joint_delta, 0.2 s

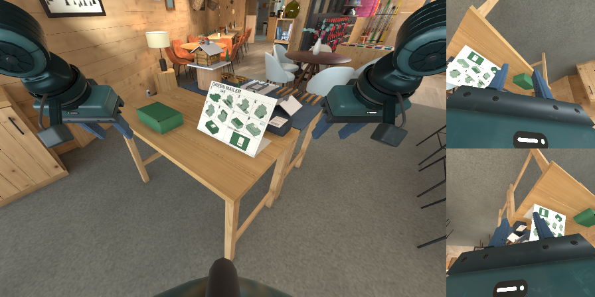R joints 124 61 -100 123 92 -86 61, 434 -239 375, 43 -1 -90, 0 100 -1, 50. L joints 123 62 -99 124 91 -86 62, 435 241 375, 45 1 -90, -1 100 0, 50. Torso joints 449. Base. Head 0 39. Camera 114 0 588, 78 0 -63, 0 -100 0

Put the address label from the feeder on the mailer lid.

R499500499498499501498500 L499498499498500501500500 B503499503 E500500
